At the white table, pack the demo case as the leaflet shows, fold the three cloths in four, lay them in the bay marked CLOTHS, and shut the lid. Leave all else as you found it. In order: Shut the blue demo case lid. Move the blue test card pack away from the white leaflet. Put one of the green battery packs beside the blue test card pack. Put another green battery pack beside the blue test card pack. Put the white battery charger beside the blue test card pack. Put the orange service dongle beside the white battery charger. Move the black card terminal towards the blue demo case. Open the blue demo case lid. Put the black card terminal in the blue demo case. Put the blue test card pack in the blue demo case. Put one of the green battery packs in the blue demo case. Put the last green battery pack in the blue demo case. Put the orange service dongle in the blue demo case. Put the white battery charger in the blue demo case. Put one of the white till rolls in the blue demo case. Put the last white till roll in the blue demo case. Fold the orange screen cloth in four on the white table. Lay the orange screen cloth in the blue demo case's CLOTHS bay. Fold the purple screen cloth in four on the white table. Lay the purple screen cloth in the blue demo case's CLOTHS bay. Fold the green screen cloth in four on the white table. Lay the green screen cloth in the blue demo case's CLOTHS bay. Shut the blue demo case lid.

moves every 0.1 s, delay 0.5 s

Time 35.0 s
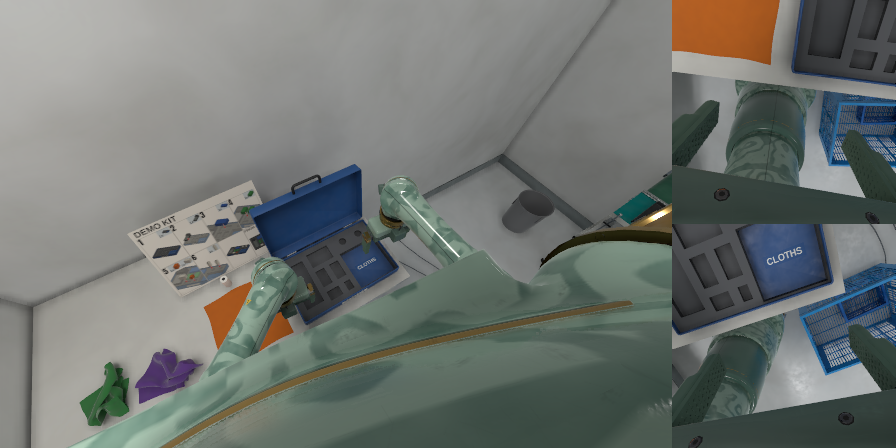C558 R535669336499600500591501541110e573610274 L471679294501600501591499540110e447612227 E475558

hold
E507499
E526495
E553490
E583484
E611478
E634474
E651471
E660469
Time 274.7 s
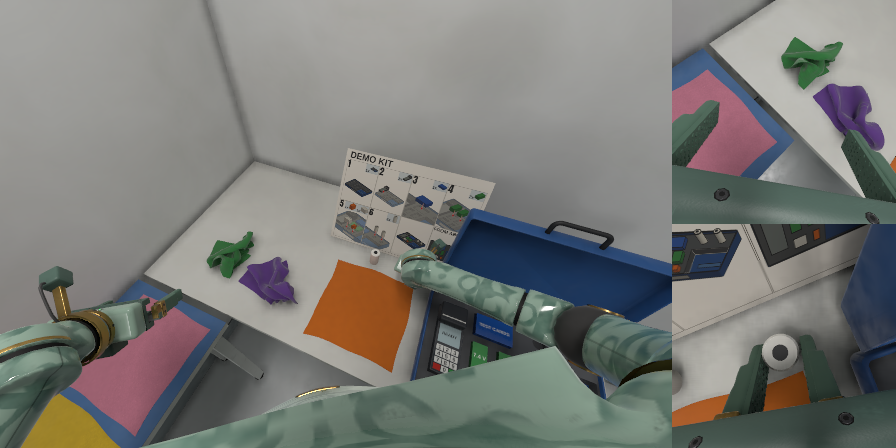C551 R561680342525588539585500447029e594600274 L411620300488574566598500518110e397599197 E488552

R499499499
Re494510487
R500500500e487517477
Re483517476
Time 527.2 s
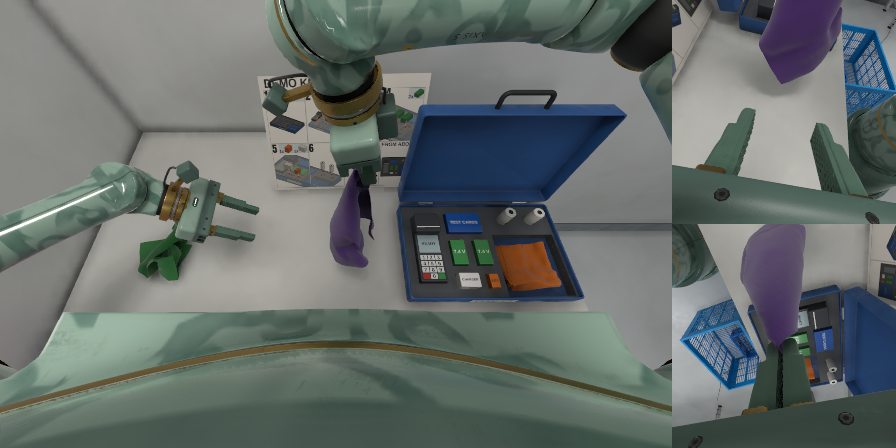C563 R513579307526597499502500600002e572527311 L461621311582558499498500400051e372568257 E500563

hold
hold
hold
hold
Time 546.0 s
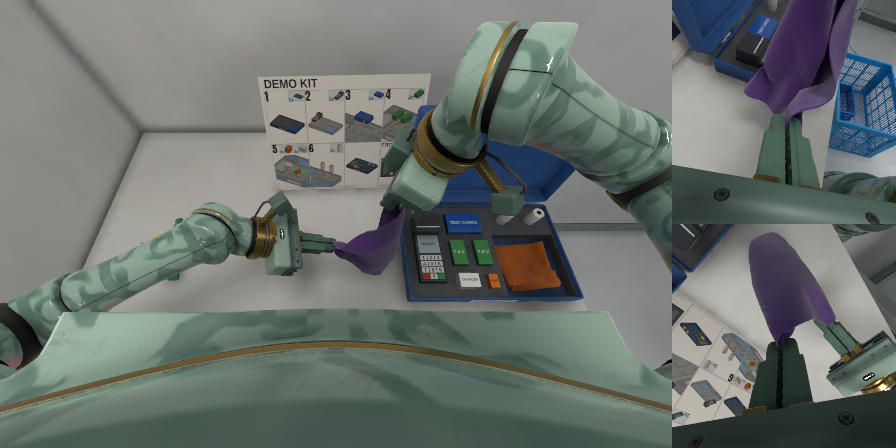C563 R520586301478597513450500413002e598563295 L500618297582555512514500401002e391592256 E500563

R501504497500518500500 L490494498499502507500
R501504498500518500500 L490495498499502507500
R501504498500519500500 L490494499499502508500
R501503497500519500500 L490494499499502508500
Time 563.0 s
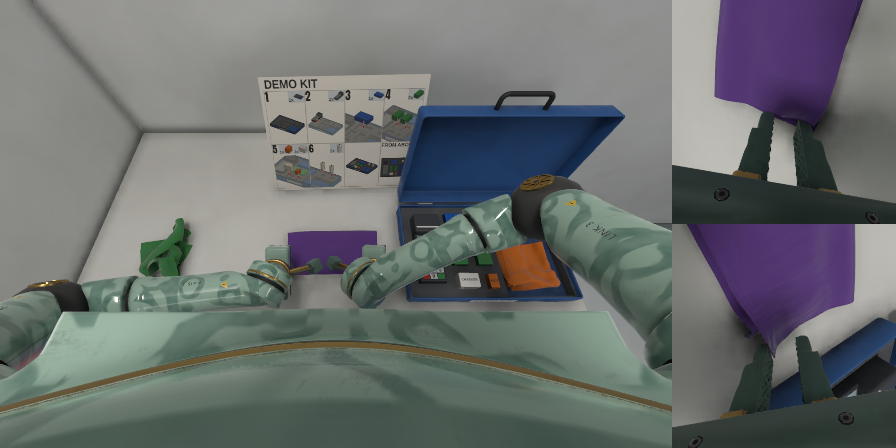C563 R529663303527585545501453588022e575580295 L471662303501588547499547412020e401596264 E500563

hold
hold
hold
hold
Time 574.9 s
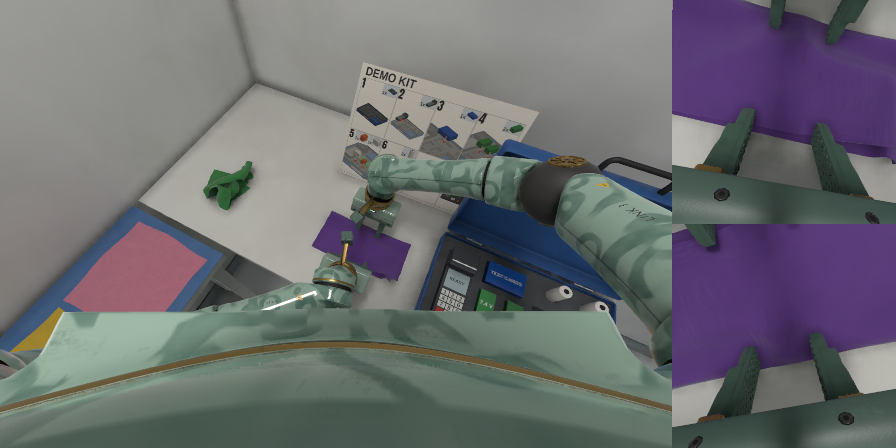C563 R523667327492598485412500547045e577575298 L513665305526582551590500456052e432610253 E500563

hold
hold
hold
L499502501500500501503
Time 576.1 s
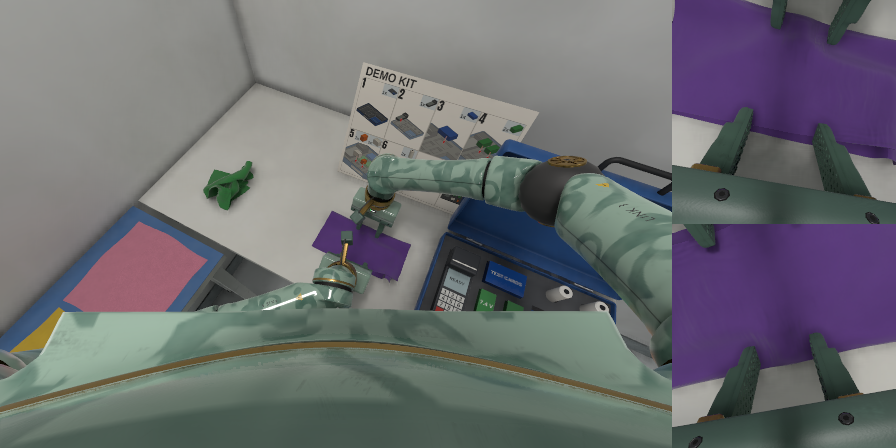C563 R523667327492598485412500547045e577575298 L513665306525582551590500456055e432610252 E500563

L500502500500500501503
hold
L500502500500500500497
hold
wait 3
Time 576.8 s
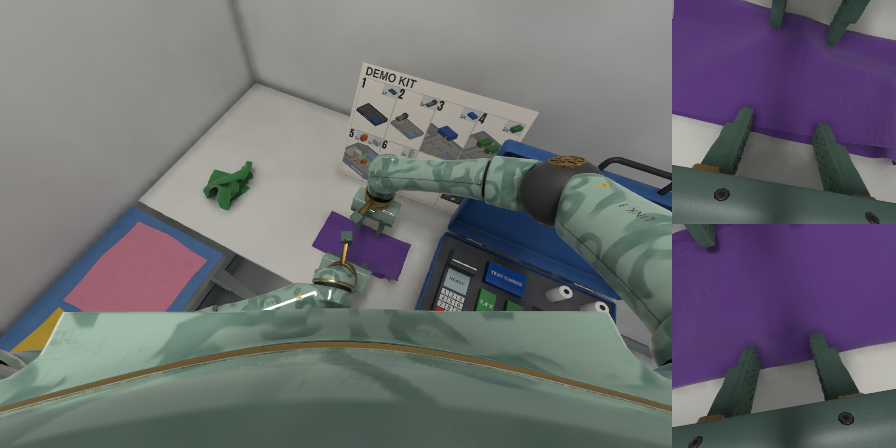C563 R523667327492598485412500547045e577575298 L513665306526582552590500456054e432610252 E500563

hold
L499502500500500501503
hold
hold
L500502500500500501497
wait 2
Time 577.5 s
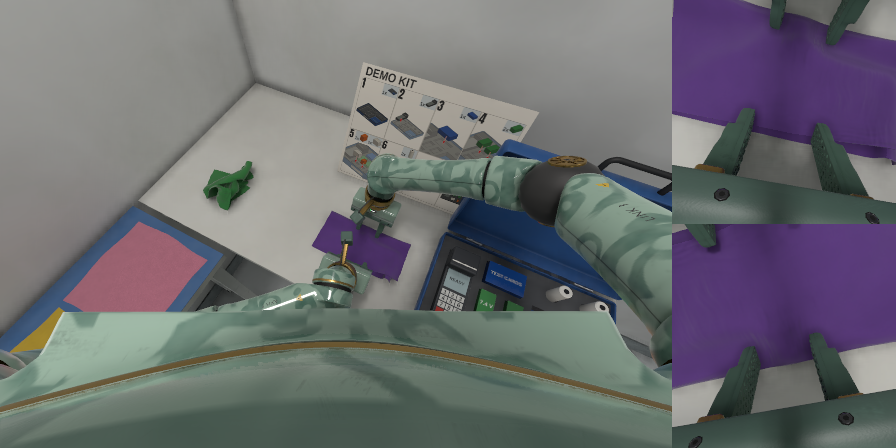C563 R523667327492598485412500547045e577575298 L513665306526582552590499456052e432610252 E500563

hold
hold
R501501500500500500493 L499502500499500500495
hold
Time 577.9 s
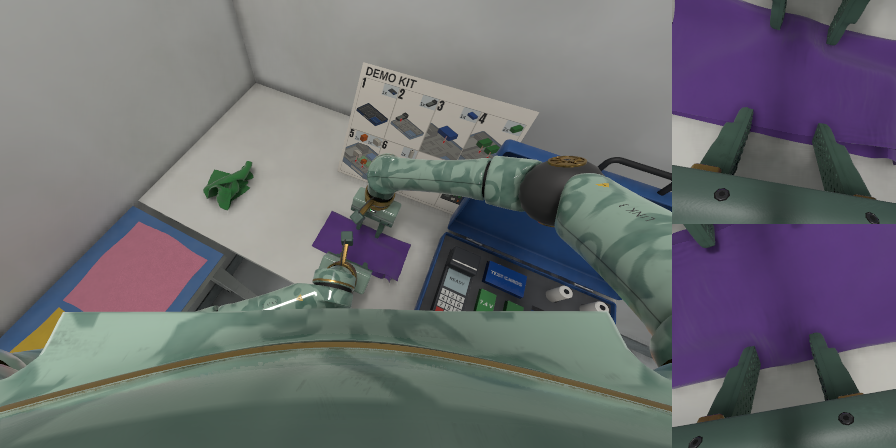C563 R523667327492598485412500547045e577575298 L514665306525582552590500456052e432610252 E500563

R500501500500500500497 L499502500500500501497
hold
L499502500
R500501500500500500495 L499502500500500500494
hold
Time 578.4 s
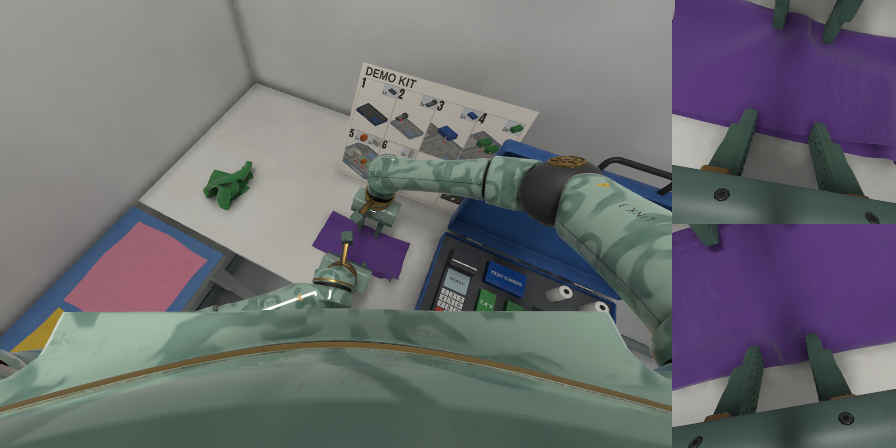C563 R523667327492598485412500547039e577575298 L514665305526582551590499456047e432610252 E500563

L498502500500500501497
hold
L499502500
R500501500500500500494 L499502500500500501494
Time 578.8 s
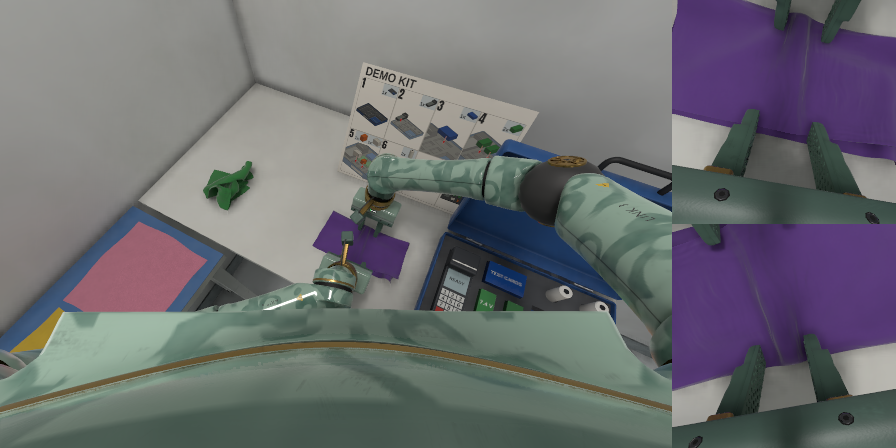C563 R523667327492598485412500547036e577575298 L514665306526582552590500456044e432610252 E500563

hold
hold
R500501500500500500494 L498502500499499500492
hold
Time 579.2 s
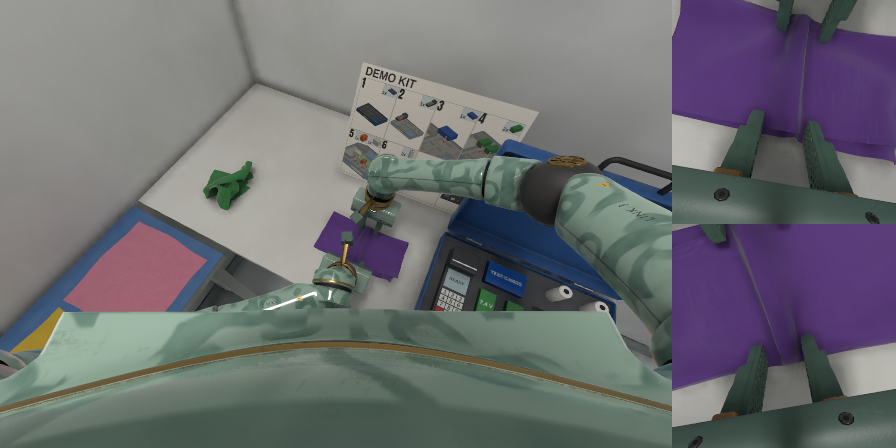C563 R523667327492598485412500547031e577575298 L513665306526582552590500456036e432610252 E500563

R500501499500500500497 L499502500500500501500
hold
hold
R500501500500500500496 L498502500500500500492
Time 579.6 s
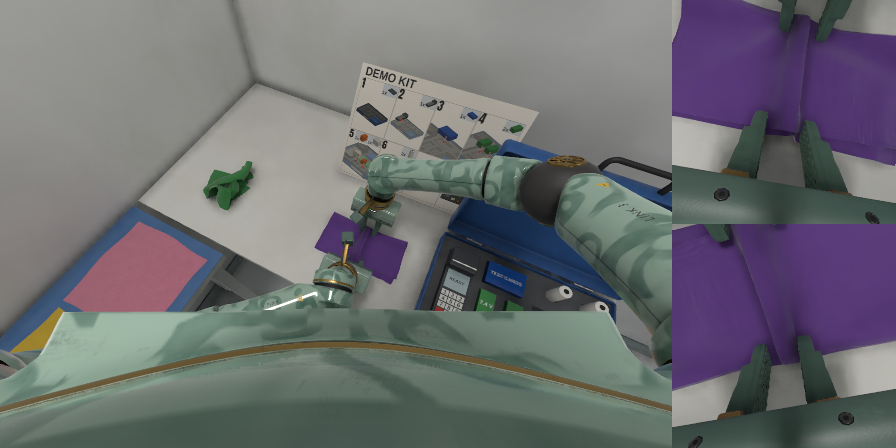C563 R523667328492598485412500547026e577575298 L514665306526581552590500456030e432610252 E500563

hold
R500501500500500500497 L498502500499500501497
hold
L499502500
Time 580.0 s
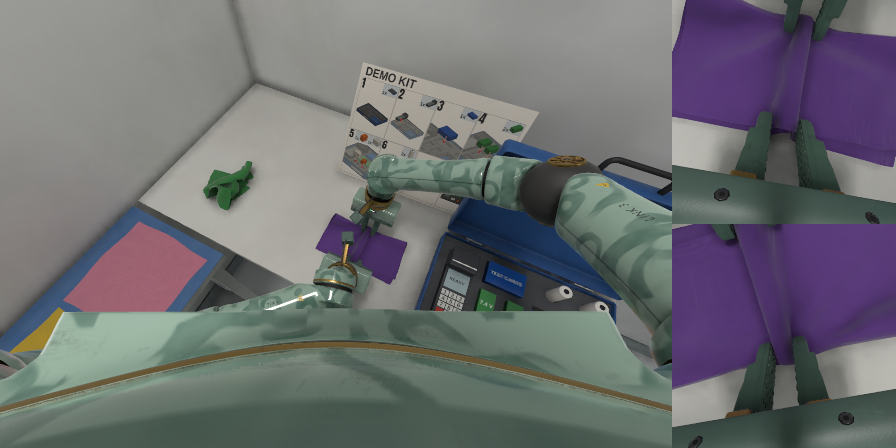C563 R523667327492599485412500547017e577575298 L514665305525582552590500456023e432610252 E500563

Le499499504
R500501500500500500494 L499502500500500500494
R500501500500500500494 L499502500500500500494
hold
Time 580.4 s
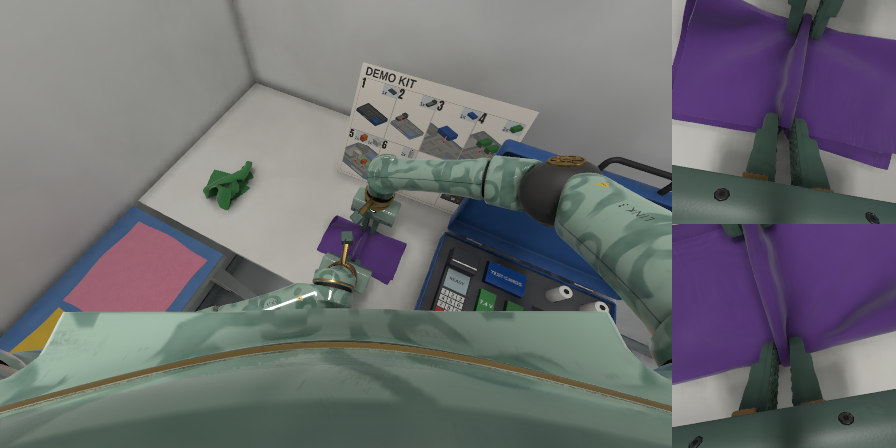C563 R523667327492599485412500547012e577575298 L513665306526582552590500456012e432610252 E500563

hold
hold
hold
hold
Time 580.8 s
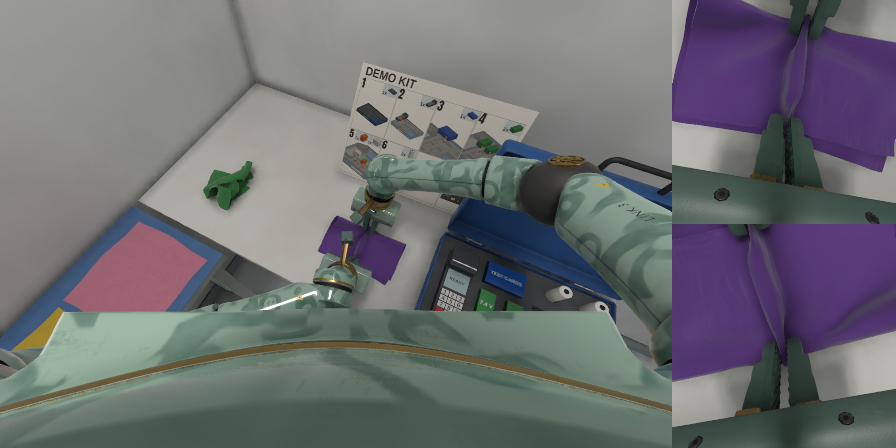C563 R523667327492599485412500547008e577575298 L514665306526582552590500456005e432610253 E500563

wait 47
R500500500 L499500500
R500498500 L499498500
R500494500 L499495500
R500490500 L499491499
R500488499 L499489499
R500488500 L500488500
R500488500 L500488500
R500488500 L500488499
R500488500500499500500 L500488499
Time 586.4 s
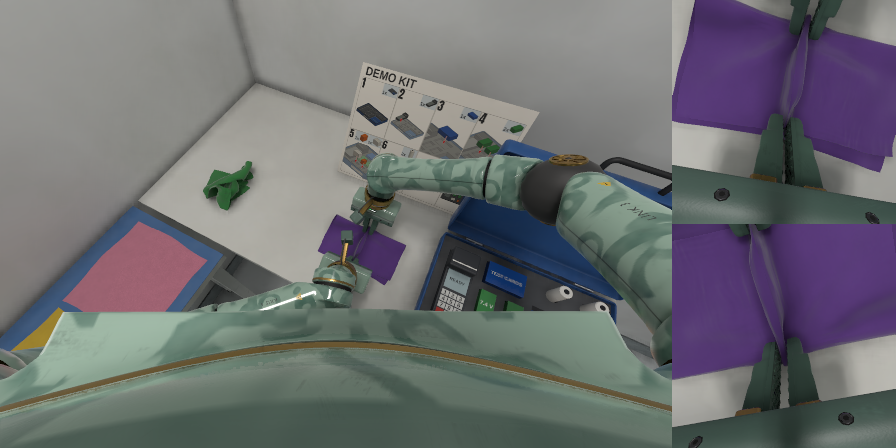C563 R523666327492599485412500547008e577574298 L513664305526582552590500456005e431610253 E500563

R500489499 L500489500
R500490500e503491504 L500489500
R500490500 L500490499
R500492500 L500492499
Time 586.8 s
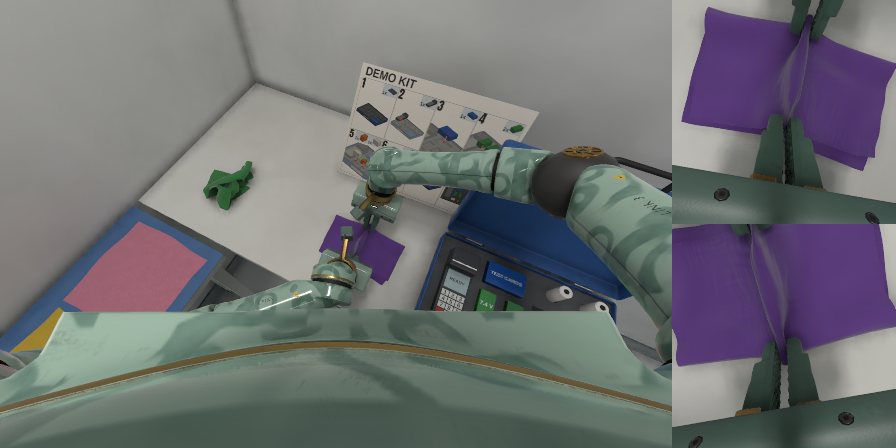C563 R523661327492599485412500547008e580571299 L513659306525582552590500456005e431610252 E500563

R500495500 L500495500
hold
R500499500
hold
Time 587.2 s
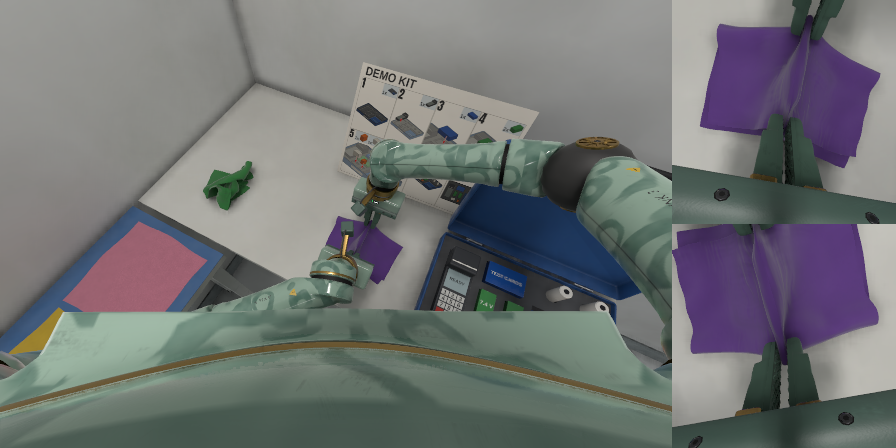C563 R523656327492599485411500546008e582568301 L513654306525582552590500456005e431610252 E500563

hold
Le498498505
L500499500e493494519
Le490489532
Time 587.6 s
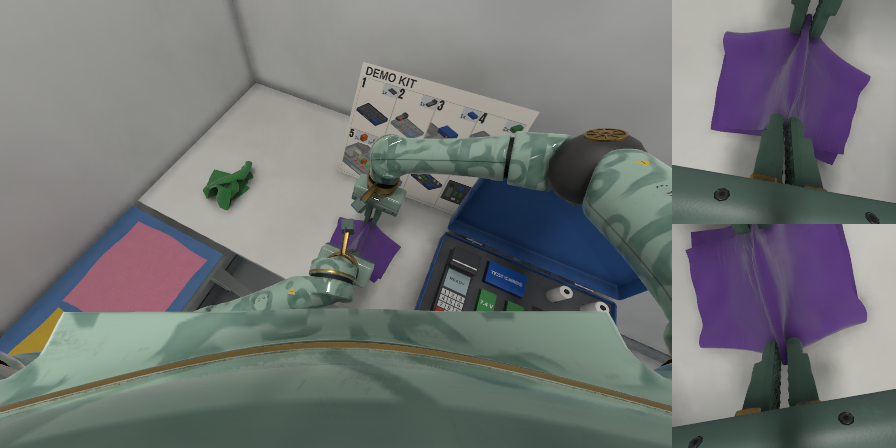C563 R523653327492599485411500546008e582566301 L513651305525582552590500456005e431610251 E500563

Le490486538
Le492483539
L500499500e495481538
Le499479538
Le502478537
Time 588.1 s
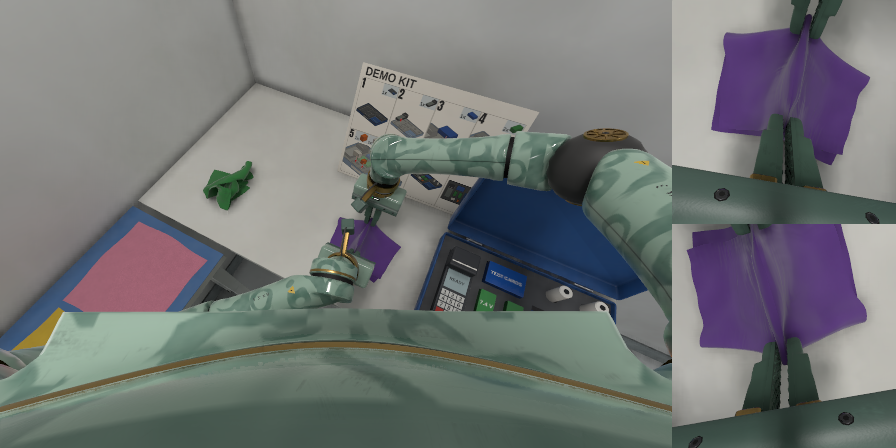C563 R523653327492599485411500546008e582566301 L513652306525582552590500456005e430609255 E500563

Le504476535
R500497499 L500497500e504481525
R500493499 L500493500499500500500e502490511
R500487499 L500487499497500501500e500496505
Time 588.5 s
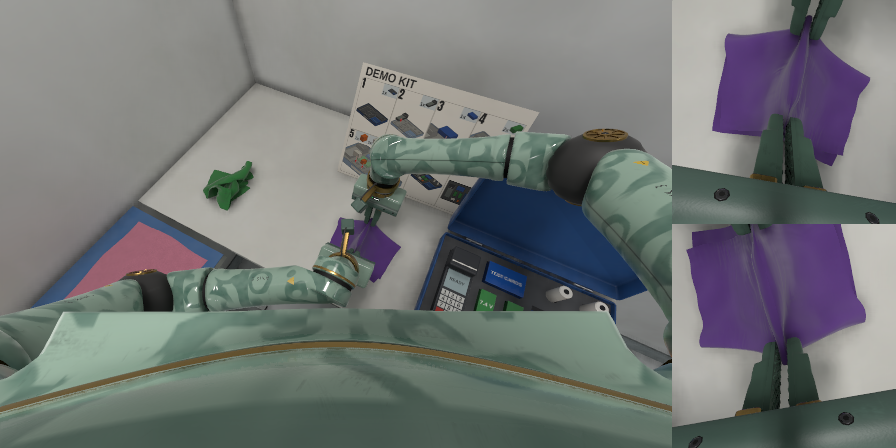C563 R523653327492599485411500546008e582566301 L513652305525582552590500456005e427602272 E500563

R499481499 L499482499496500502500e500496505
R499477499 L500478499496500502500e501495506
R500475499 L500475499496500502500e502494506
R500475499 L500475499495500502500e503494507
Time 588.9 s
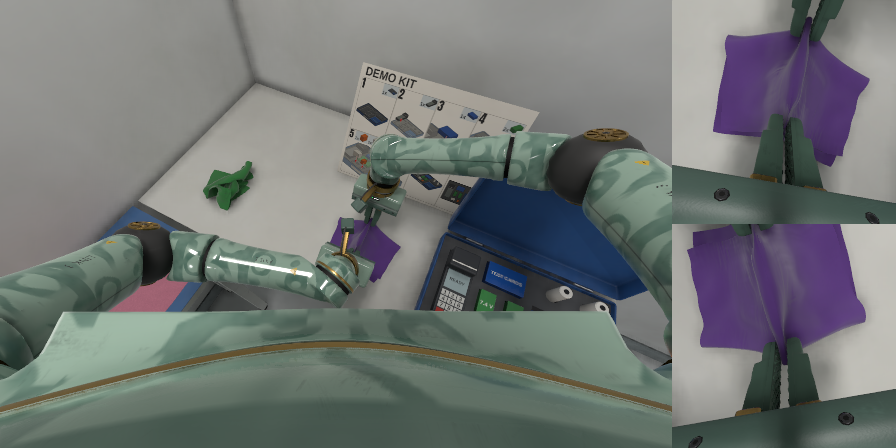C563 R523653327492599485411500546008e583566301 L513651305525582552590500456005e428592286 E500563

R499475498 L500475499495499502500e504494507
R499475497 L500475498495499503500e505493507
R499474497 L500475497495500503500e506492508
R499474496 L499475496494500503500
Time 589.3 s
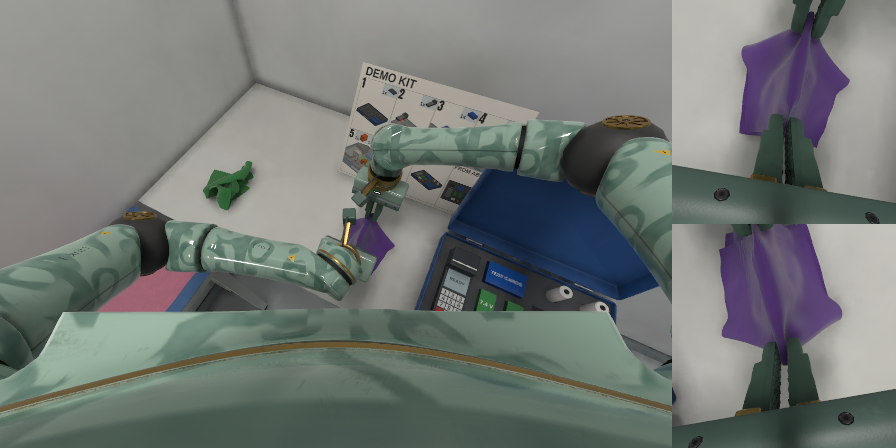C563 R523645327492599485411500546008e585562302 L513644305523585547590500456005e428590288 E500563

R498474495 L499475496494500503500
R498475496 L500476496494500503500
R498477497 L499478497494500503500e507482516
R499482497 L499482497495500502500e505480516
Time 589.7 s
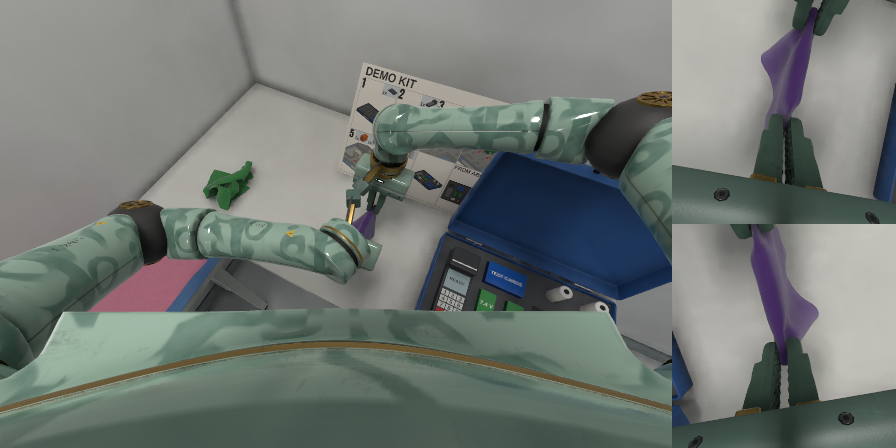C563 R523634326492599485411500546008e588555304 L513633304520589541590500456005e430587292 E500563

R499488497 L500488498497500502500e504486510
R500493499 L500494499498500501500
hold
hold
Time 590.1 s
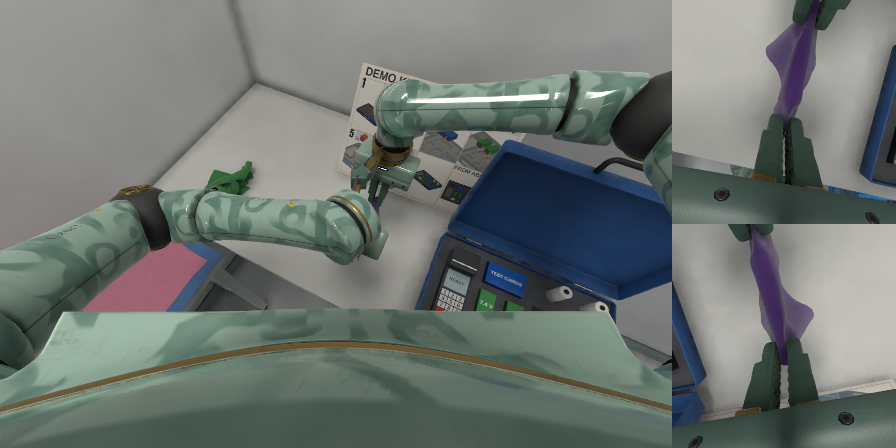C563 R522623325492599485411500546008e590548305 L512622303516593533590500456005e432583296 E500563

hold
R500500499
hold
hold
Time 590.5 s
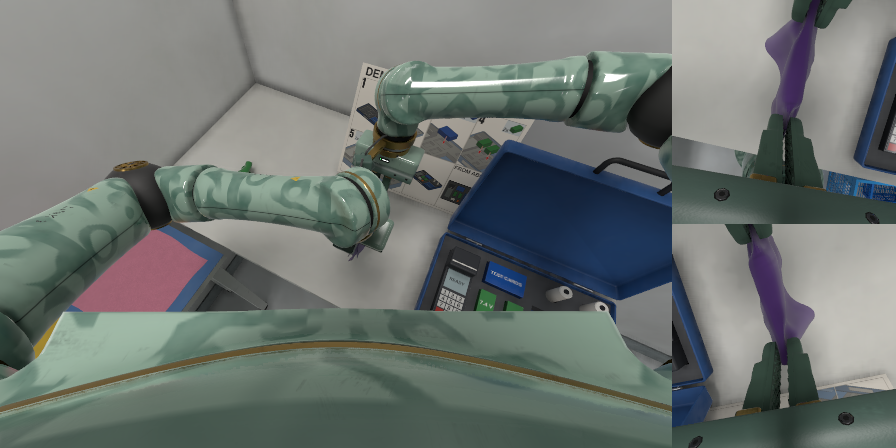C563 R522617324493599485411500546008e591545305 L512616302514595528590500456005e434577300 E500563

hold
hold
hold
hold
